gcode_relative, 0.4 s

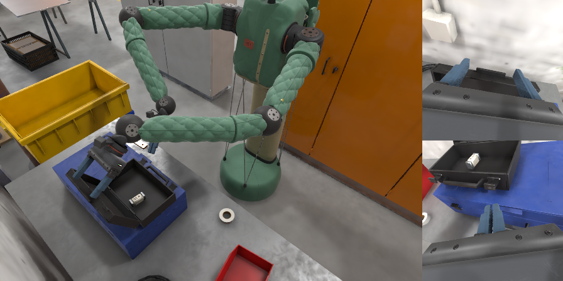R 921 17 161, 79 36 -50, 41 -91 0, 4. L 1224 126 352, 88 -2 -47, -2 -100 0, 89. Camera 1325 708 1021, -52 -46 -72, -66 75 0

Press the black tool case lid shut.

T1 G91 G1 X0.0 Y0.0 Z0.0 A0.0 B0.0 C0.0 S6.9
T2 G91 G1 X13.1 Y-0.8 Z-27.5
